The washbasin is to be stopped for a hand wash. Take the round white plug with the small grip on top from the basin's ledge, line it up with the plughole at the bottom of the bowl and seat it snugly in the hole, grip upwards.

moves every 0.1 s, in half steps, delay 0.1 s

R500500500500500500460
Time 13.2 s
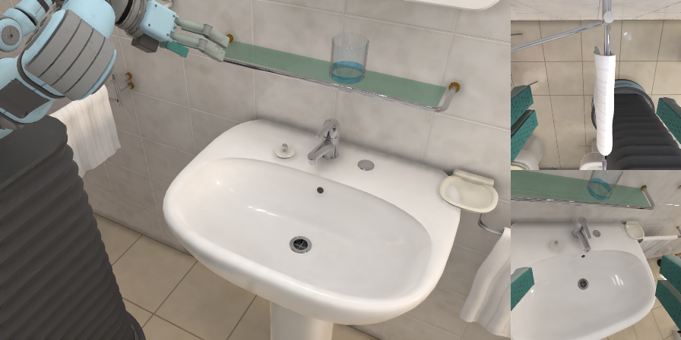C539 R473597463570563532563465431120e442560385 L365656591500600500587500450120e337617541

R507510504501500503460
R520528510501502506460
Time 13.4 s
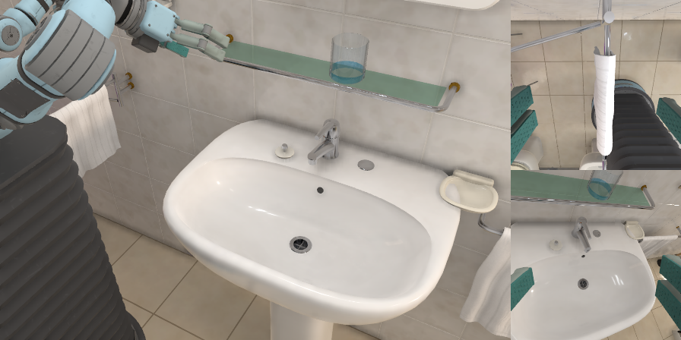C539 R473598463570564532563465431112e443561385 L365656591500600500587500450120e337617541

R534550517504504509460
R547570523504504512460
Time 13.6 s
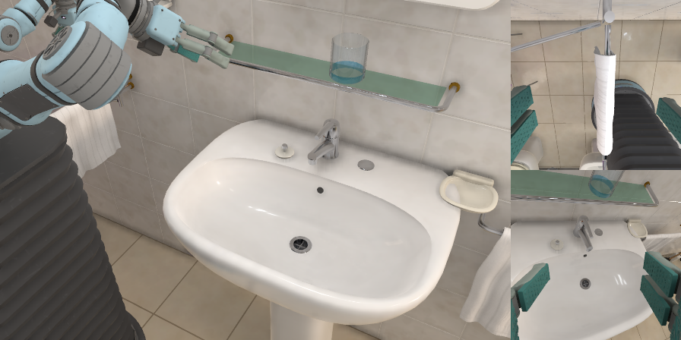C539 R478605466568566532564469430068e450570388 L365656591500600500587500450120e337617541

R553586529503506514464e572658546
R551594532503508514500e542624541
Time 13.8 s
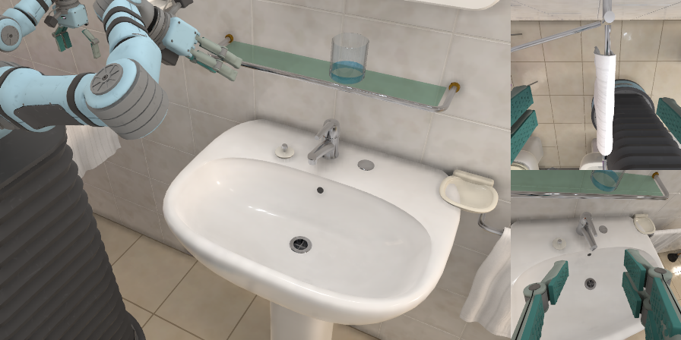C539 R484614469564570532565474428039e458587393 L366656591500600500587500450120e337617541

R548596533506510513500e524616541
R542592534506510513500
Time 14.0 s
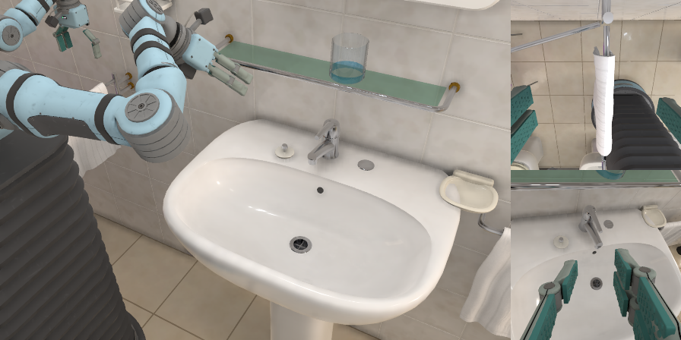C539 R488622472562572532564478426039e461599397 L366656591500600500587500450120e337617541

R537594538506508513500
R535596541504508512500
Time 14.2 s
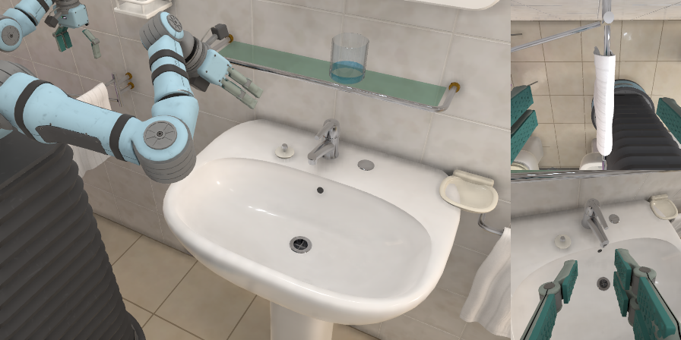C539 R492632476559574532563483424039e461615404 L365656591500600500587500450120e337617541

R535598546504510512500
R531596548504510512500
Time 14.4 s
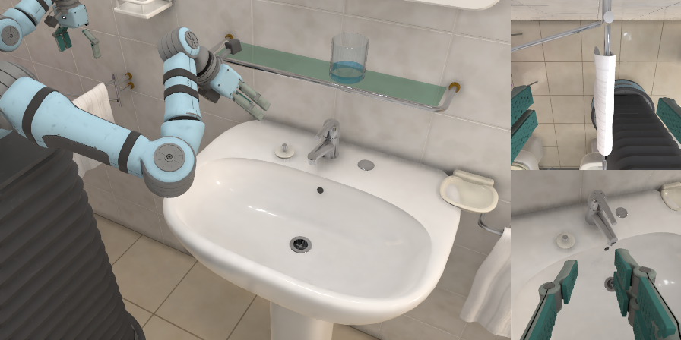C539 R497645482555578531561488421039e458628412 L366656591500600500587500450120e337617541

R526594552504510512500
R524592556504510512500
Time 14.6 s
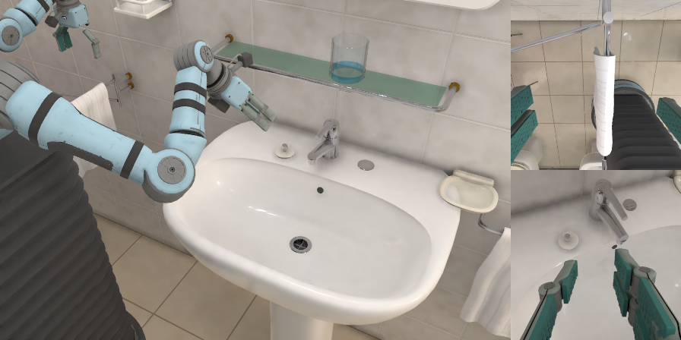C539 R500652486552580530559491420039e454638420 L366656591500600500587500450120e337617541

R520590558502510511500
R519592560504510509500
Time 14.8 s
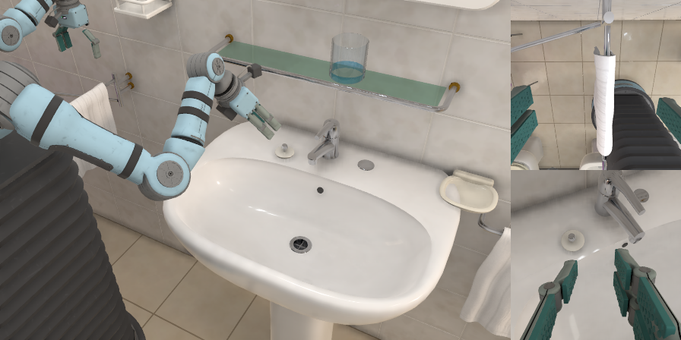C539 R502665494548583528556496417039e450644429 L365656591500600500587500450120e337617541

R516588560502510508500
R513580558502510508500
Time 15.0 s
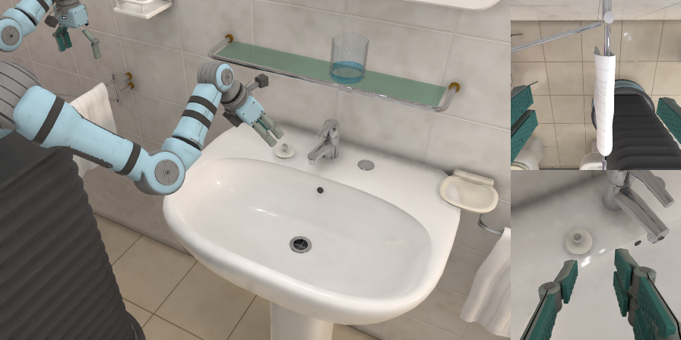C539 R504672499547584528554498416039e446647437 L366656591500600500587500450120e337617541

R506564549501508506500
R503544535502506504500
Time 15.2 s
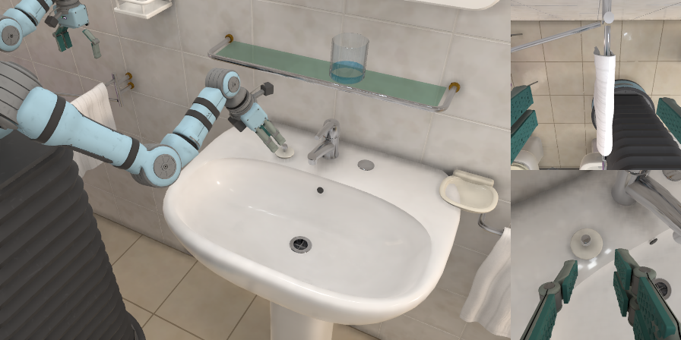C539 R505681505544586526551500414039e444648444 L366656591500600500587500450120e337617541

R501524520
hold
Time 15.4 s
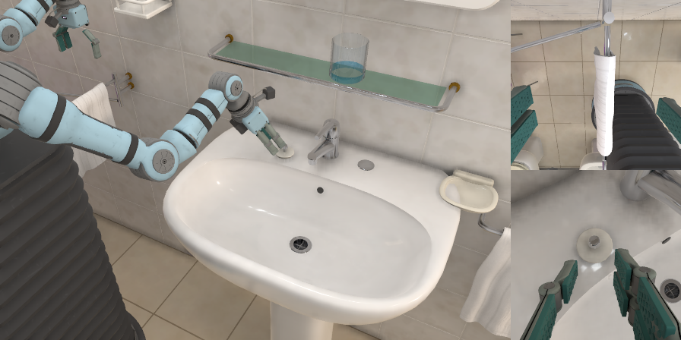C539 R505683507544586526550500414039e443648447 L366656591500600500587500450120e337617541

R500500500
hold
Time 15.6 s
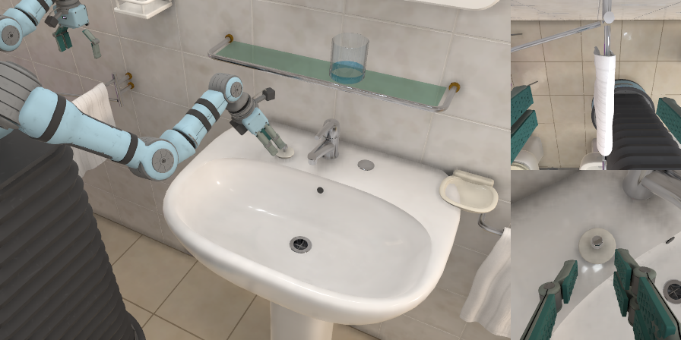C539 R505683507544586526550500414039e442648447 L365656591500600500587500450120e337617541

hold
R510504504
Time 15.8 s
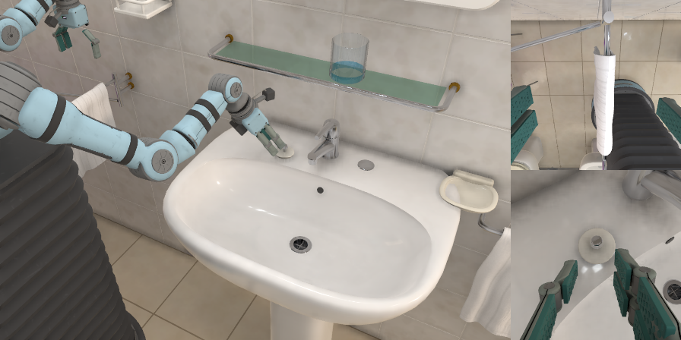C539 R505683507545586526550500414039e442648447 L365656591500600500587500450120e337617541

R520510510
R526514514
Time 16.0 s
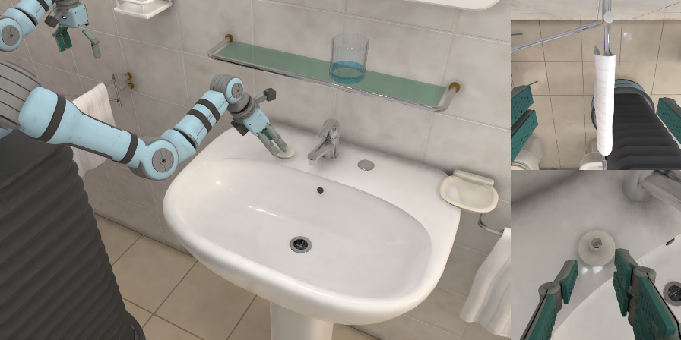C539 R508684508544586526550500414039e443647448 L365656591500600500587500450120e337617541

R528516516
R523514512
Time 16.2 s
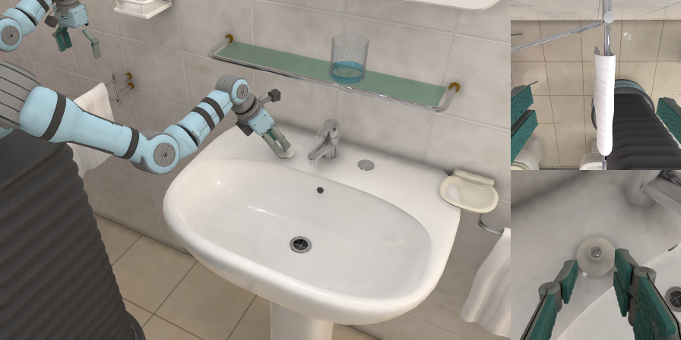C539 R510686509544586526550500414039e444645451 L365656591500600500587500450120e337617541

R515510510500500500468
R510508506
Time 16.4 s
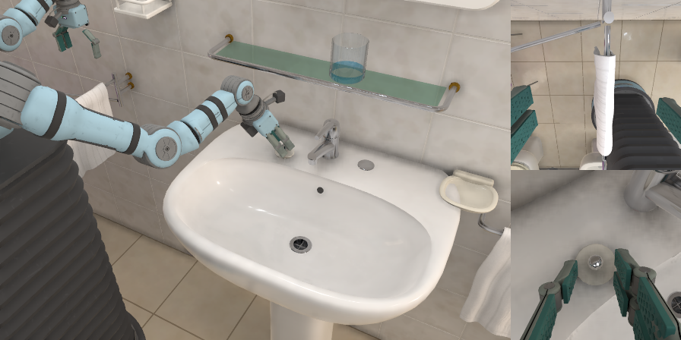C539 R512687511544586526550500414030e444643453 L366656591500600500587500450120e337617541

R508506505
hold
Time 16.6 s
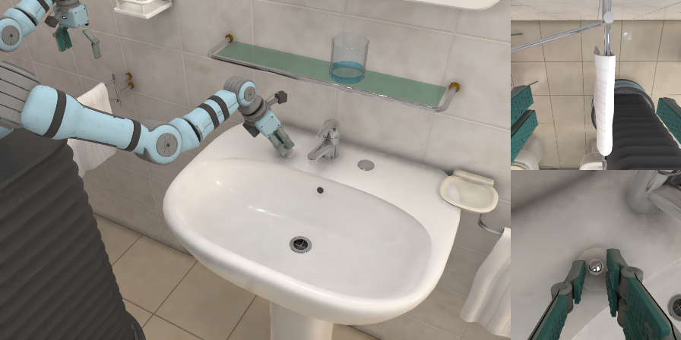C539 R513688511544586526550500414014e445642454 L365656591500600500587500450120e337617541

hold
R501500498
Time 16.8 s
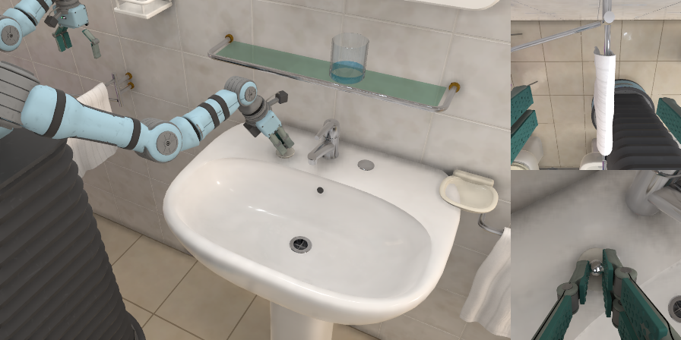C539 R513688511544586526550500414013e445642454 L365656591500600500587500450120e337617541

R499492487
R494486472501502498500
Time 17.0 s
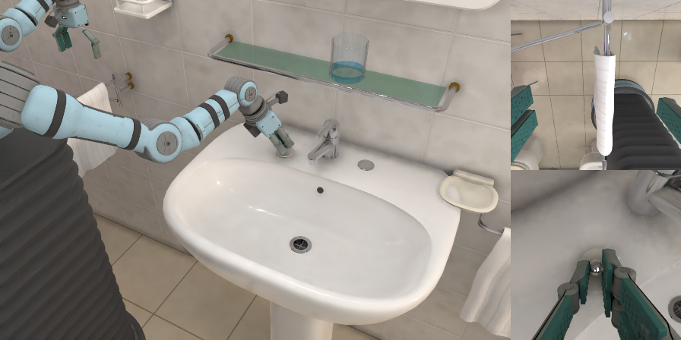C539 R513687510545586526550500413012e445642453 L366656591500600500587500450120e337617541

R494482451500506500500
R496482429500510500500
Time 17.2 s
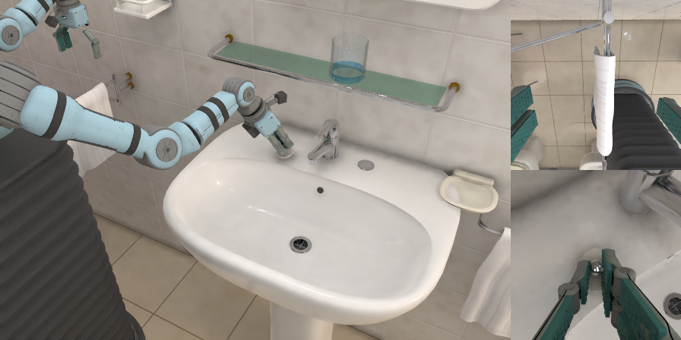C539 R512685506546585525549500413012e445645448 L366656591500600500587500450120e337617541

R500494410497514501504
R504512398497516501500
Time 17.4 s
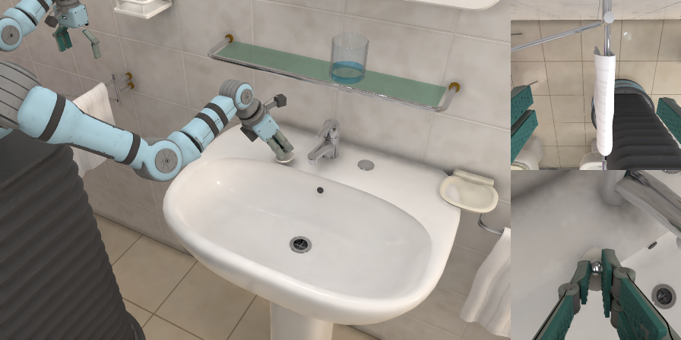C539 R512685494547585522543500410011e446647439 L365656591500600500587500450120e337617541

R506540402499516502500
R504564412499516502500
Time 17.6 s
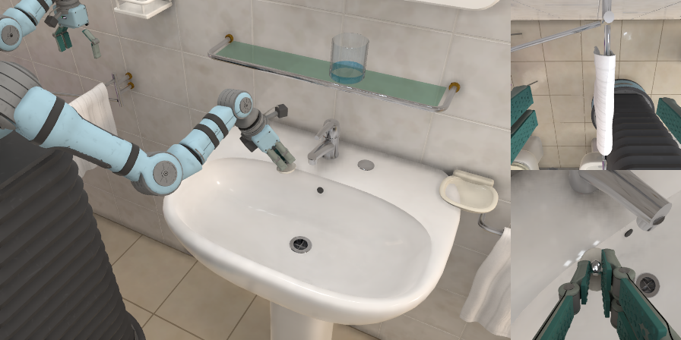C539 R513690484548585520538500407011e446648429 L365656590500600500587500450120e337617541

R504580424498516499500
R503586433498514499500
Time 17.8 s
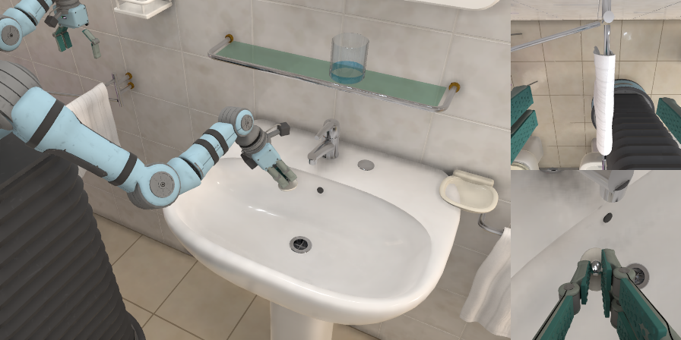C539 R513699476549585517533499406011e445649423 L366656591500600500587500450120e337617541

R501578443500512500500
R499568454500510500500
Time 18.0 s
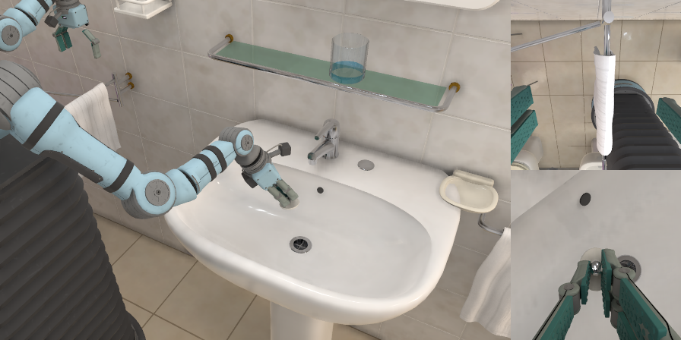C539 R514707471550585515529500404011e443651420 L365656591500600500587500450120e337617541

R498552466500508500500
R498536477501506498500
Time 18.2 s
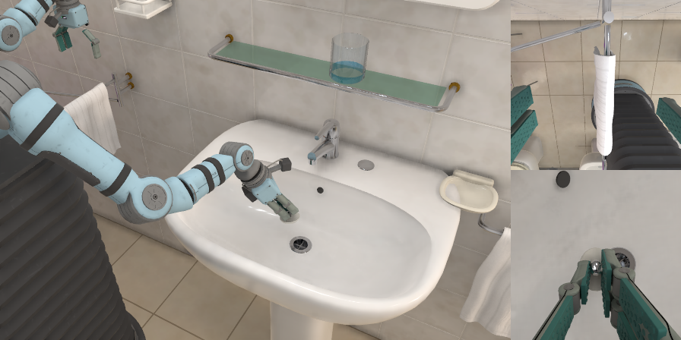C539 R513711468550585514527500404011e442652419 L365656591500600500587500450120e337617541

R498518489
R498506496
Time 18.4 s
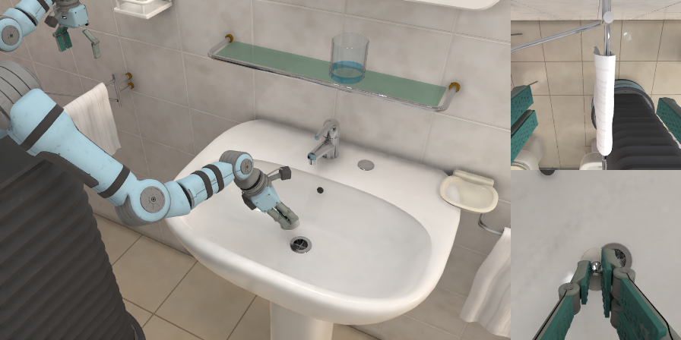C539 R513713467551585514526500403011e441652419 L366656591500600500587500450120e337617541

hold
hold
hold
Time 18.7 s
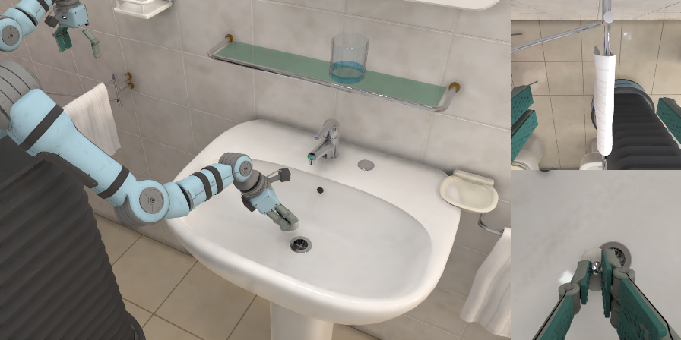C539 R513713467551585513526500403011e441652419 L365656591500600500587500450120e337617541

R512508489499500502500
R525520480
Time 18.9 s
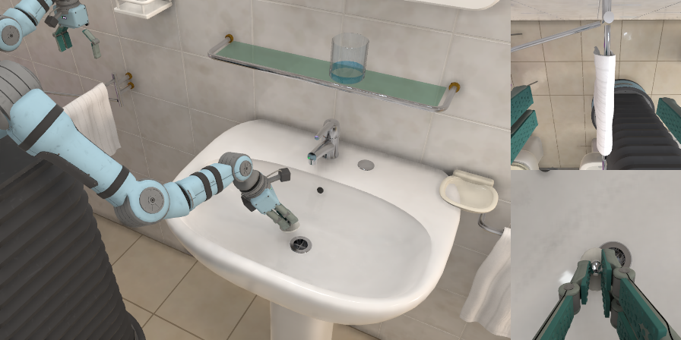C539 R514714466550585513526500403011e441652419 L365656591500600500587500450120e337617541

R529530476
R528534478500500500500
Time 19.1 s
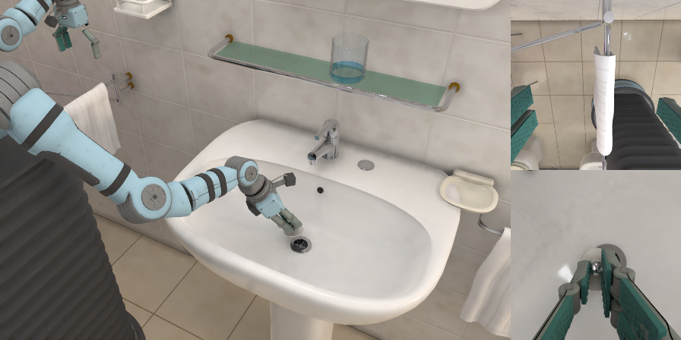C539 R517717463550586513526500403011e443651421 L365656591500600500587500450120e337617541

R521532482
R511526490
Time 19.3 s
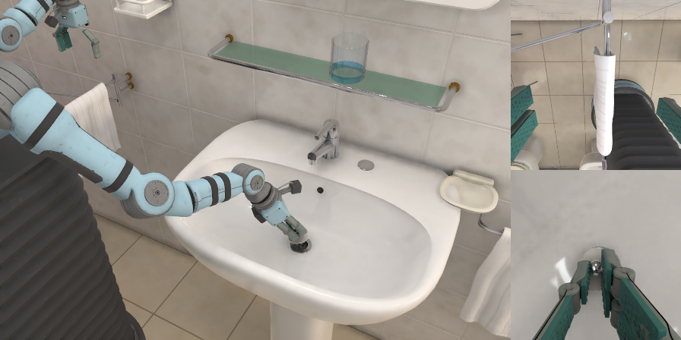C539 R520721461549586513526500403011e444650424 L366656591500600500587500450120e337617541

R502520497
R498516499500500500500
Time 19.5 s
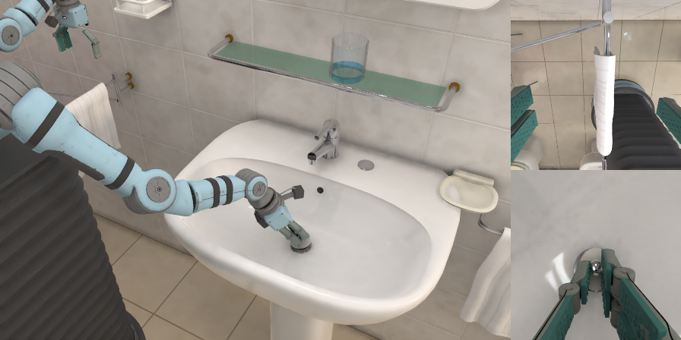C539 R520724461550586513526500403011e444651426 L366656591500600500587500450120e337617541

R500514500
R500512500
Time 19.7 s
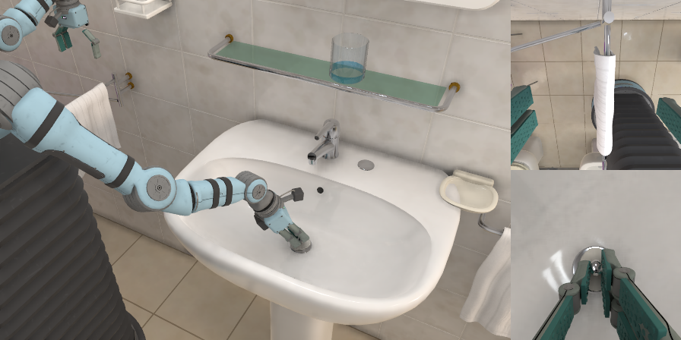C539 R520724461550585514526500403011e444650427 L365656590500600500587500450120e337617541

R498512499
hold
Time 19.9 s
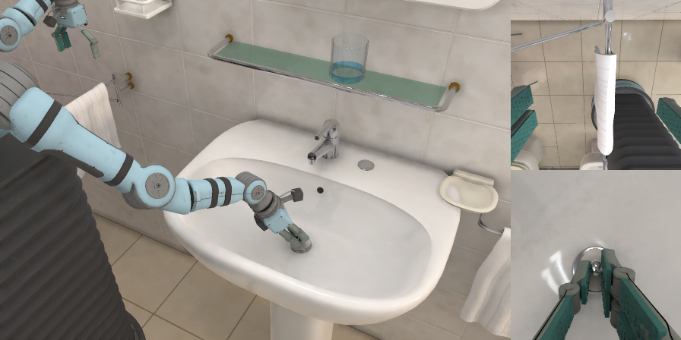C539 R520724461551585514526500403011e444650427 L365656591500600500587500450120e337617541

hold
hold
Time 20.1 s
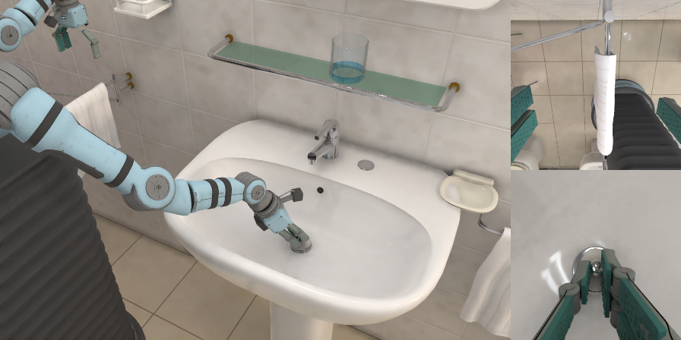C539 R520724461551585514526500403011e444651427 L365656591500600500587500450120e337617541

R498504499
R498498499498500503529
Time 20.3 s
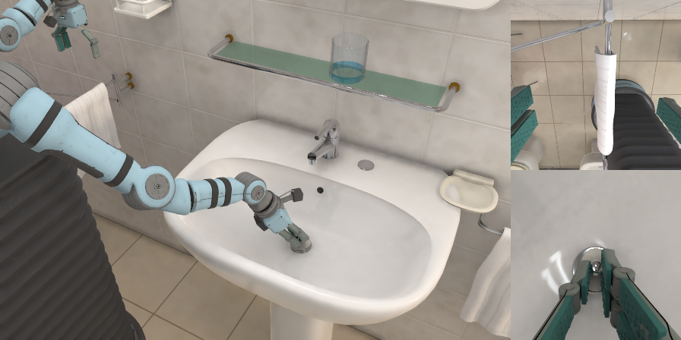C539 R520724461550585513526500403011e444651427 L365656591500600500587500450120e337617541

hold
hold
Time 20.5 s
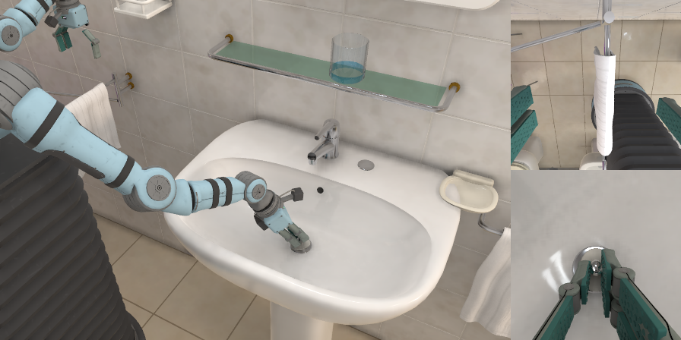C539 R520724461549586513526499403020e444651426 L366656591500600500587500450120e337617541

hold
hold
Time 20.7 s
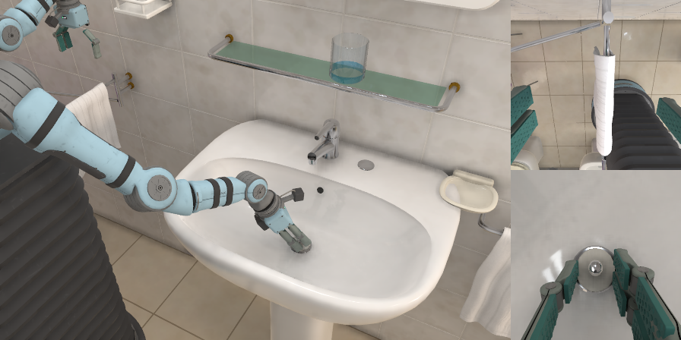C539 R520724461549586513526500403040e444651426 L366656591500600500587500450120e337617541

R500498500
R500496500
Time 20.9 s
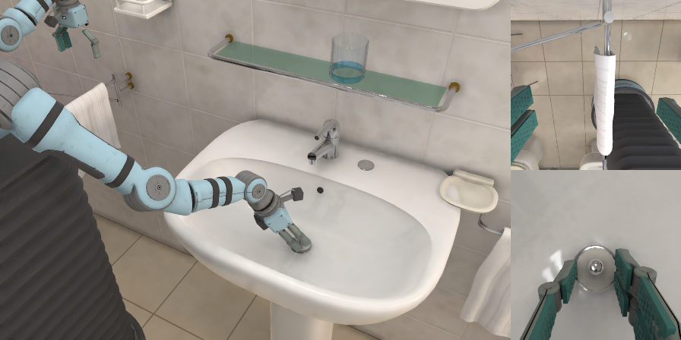C539 R520724461549586513526500403040e444650426 L365656591500600500587500450120e337617541

R495480497
R484458495
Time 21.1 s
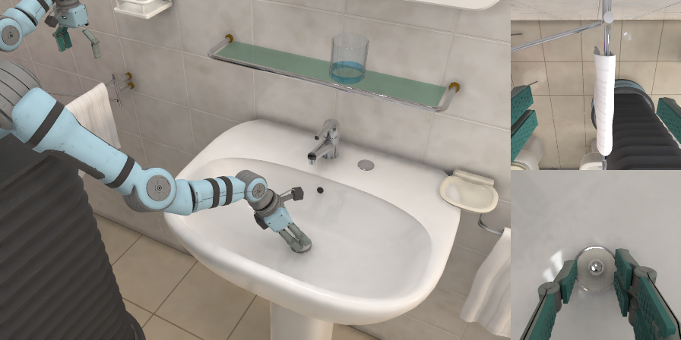C539 R519721461549586513526499403040e443651424 L366656591500600500587500450120e337617541

R472436492
R462422490
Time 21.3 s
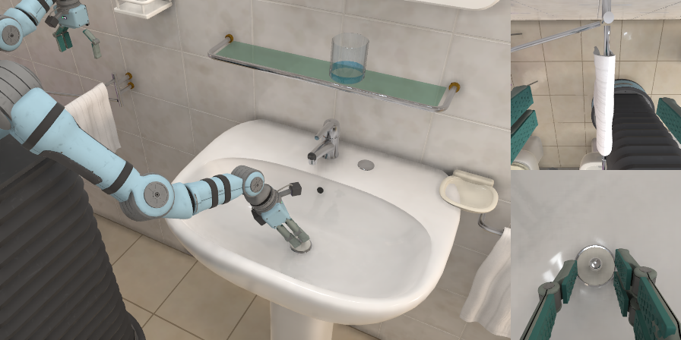C539 R517716460550586513526499403040e443650417 L366656591500600500587500450120e337617541

R457418489502500501500
R459426490
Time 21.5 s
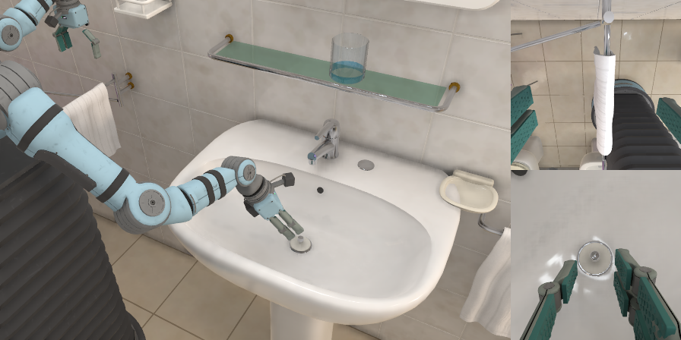C539 R511705458550585513525500403040e443647408 L365656590500600500587500450120e337617541

R467444493
R475460494
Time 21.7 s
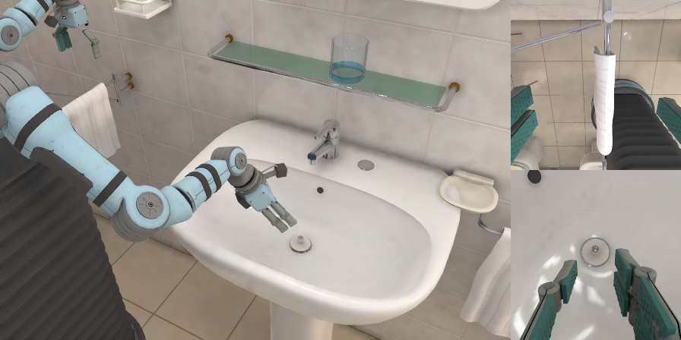C539 R508699458550585513526500403040e445643402 L365656591500600500587500450120e337617541

R488480497
R496494500
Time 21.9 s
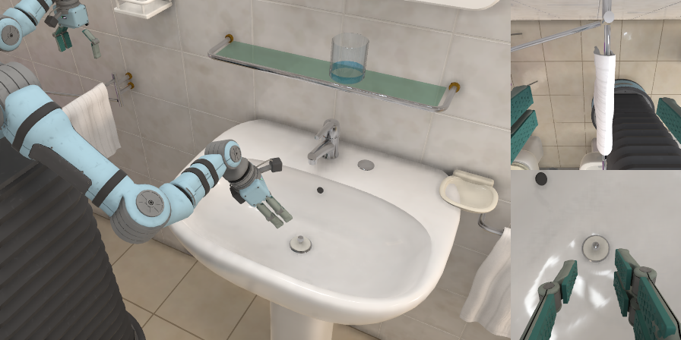C539 R507698458550586513526500403040e446641400 L365656591500600500587500450120e337617541

hold
hold
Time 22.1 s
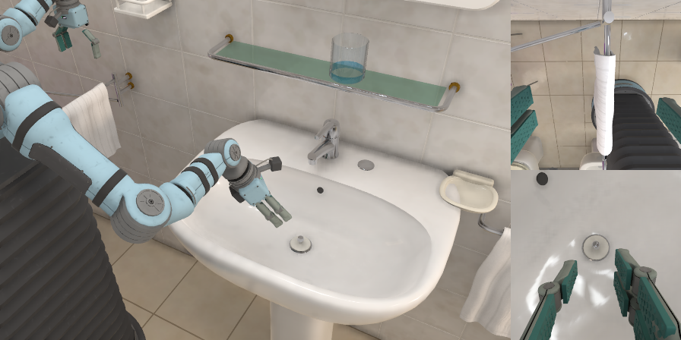C539 R507698458550586513526500403040e446641400 L365656591500600500587500450120e337617541

hold
hold
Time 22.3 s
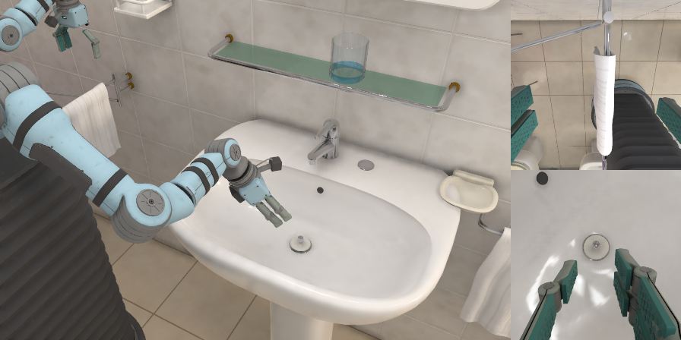C539 R507698458549586513526500403040e446641400 L366656591500600500587500450120e337617541

hold
hold
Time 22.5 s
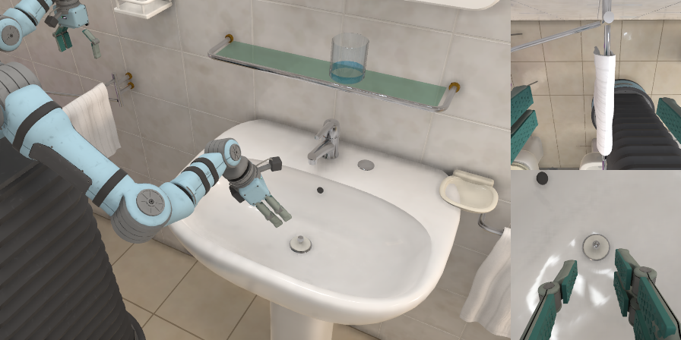C539 R507698458549586513526500403040e446641400 L365656591500600500587500450120e337617541

hold
hold
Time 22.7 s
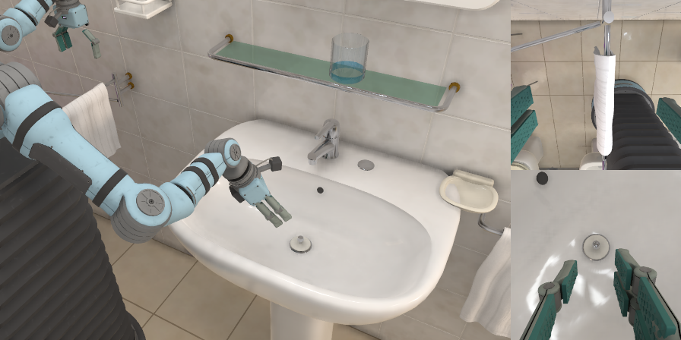C539 R507698458549586513526500403040e446641400 L366656591500600500587500450120e337617541

done
